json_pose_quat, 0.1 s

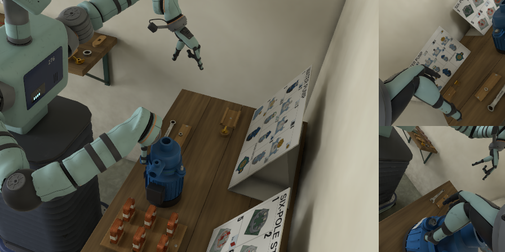R 488 -89 169, 0 0 -100, -18 98 0, 52, tips 13 -4 104, 12 85 104, 6 36 61. L 484 235 267, 0 1 -100, -99 13 0, 60, tips 13 10 103, 12 -89 104, 5 -37 62. Base. Camera 791 -776 938, -20 72 -67, 94 33 8
{"right": {"position": [0.488, -0.089, 0.169], "rotation": [0.000, -0.091, 0.996, 0.000], "gripper": 0.052, "thumb": [0.013, -0.004, 0.104], "index": [0.012, 0.085, 0.104], "middle": [0.006, 0.036, 0.061]}, "left": {"position": [0.484, 0.235, 0.267], "rotation": [0.003, -0.659, 0.752, 0.004], "gripper": 0.060, "thumb": [0.013, 0.010, 0.103], "index": [0.012, -0.089, 0.104], "middle": [0.005, -0.037, 0.062]}, "base": [0.000, 0.000, 0.000]}

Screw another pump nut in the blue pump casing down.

{"right": {"position": [0.483, -0.076, 0.169], "gripper": 0.058, "thumb": [0.014, -0.009, 0.104], "index": [0.013, 0.088, 0.104], "middle": [0.005, 0.036, 0.062]}, "left": {"position": [0.485, 0.235, 0.267], "middle": [0.005, -0.036, 0.062]}}
